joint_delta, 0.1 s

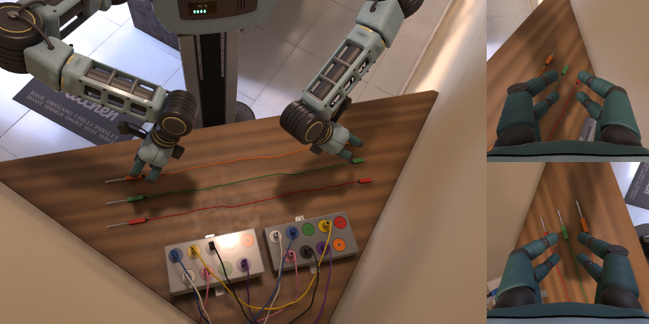R joints 110 40 -116 109 -94 98 88, 450 -245 134, 4 -48 -88, -92 32 -21, 26, tips 19 -21 131, 19 21 131, -19 22 131, -19 -21 131. L joints 117 18 -132 91 -81 98 92, 484 243 149, -6 68 -74, 85 42 32, 26, tips 19 21 131, 19 -21 131, -19 -21 131, -19 22 131. Torso joints 740. Base. Camera 819 -126 906, -40 13 -91, 22 98 5

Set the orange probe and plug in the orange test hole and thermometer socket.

R488479464514484535448501t500500500i500500500m500500500r500499501 L493501466558472515448501i500500500m500500500r500500500 B500500500
